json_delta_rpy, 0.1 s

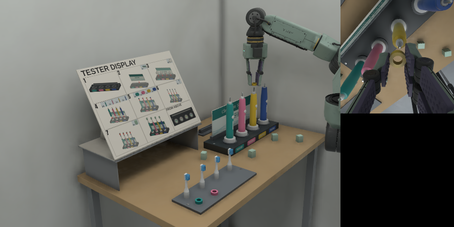R 657 -215 1090, -1 1 -100, -71 -71 0, 20. Base. Camera -83 1053 1442, 66 -69 -31, -73 -68 -4

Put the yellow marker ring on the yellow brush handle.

{"arm": {"position": {"x": 1.1, "y": -1.7, "z": -0.9}, "grip": 0.00}}
